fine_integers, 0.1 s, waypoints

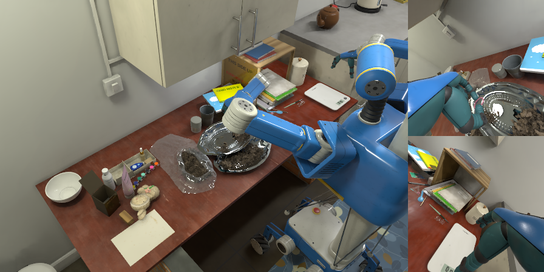R 429 -401 242, 0 0 -100, 100 0 0, 96, tips 15 -12 123, 21 106 124, 4 106 125. L 530 258 192, 0 0 -100, -56 -83 0, 7, tips 18 -29 108, 19 -57 109, 6 -45 63. Base. Camera -324 1025 1179, 58 -41 -70, -58 -81 0
42895,-40121,24235,-22200,-22203,14,9600,1503,-1202,12308,2120,10563,12425,405,10632,12533,52958,25804,19198,-29992,9210,40,669,1783,-2923,10759,1892,-5724,10854,637,-4460,6341,0,0,0

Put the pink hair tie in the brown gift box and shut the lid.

42878,-40131,24228,-22222,-22217,28,9600,1500,-1198,12308,2123,10560,12426,403,10630,12534,53450,29190,19173,-29778,9905,-1,307,1683,-2973,10559,1942,-5274,10604,636,-4457,6407,0,-1,0
